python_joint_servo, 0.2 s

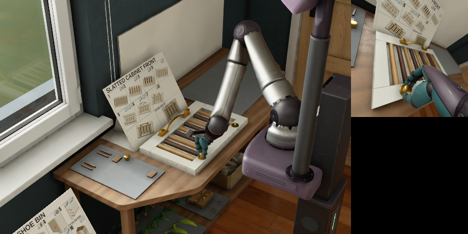R joints 34 63 36 130 43 -61 -28, 422 -43 55, 1 1 -100, 79 -62 0, 18, tips 15 27 124, 24 59 126, 6 60 125, -10 43 56, -22 42 51. Torso joints 745. Base. Camera -480 1453 1382, 47 -69 -55, -83 -56 -1
arm.servo_j([0.597, 1.103, 0.626, 2.270, 0.756, -1.065, -0.494])
arm.gripper.move(0.018)
arm.move_thumb(0.015, 0.027, 0.124)
arm.move_index(0.024, 0.059, 0.126)
arm.move_middle(0.006, 0.060, 0.125)
arm.move_ring(-0.010, 0.043, 0.056)
arm.move_little(-0.022, 0.042, 0.051)
torso.move(0.745)
base.move(0.000, 0.000, 0.000)

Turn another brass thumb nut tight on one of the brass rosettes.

arm.servo_j([0.510, 1.182, 0.758, 2.098, 1.302, -1.300, -0.268])
arm.gripper.move(0.003)
arm.move_thumb(0.018, 0.038, 0.121)
arm.move_index(0.023, 0.053, 0.123)
arm.move_middle(0.006, 0.057, 0.123)
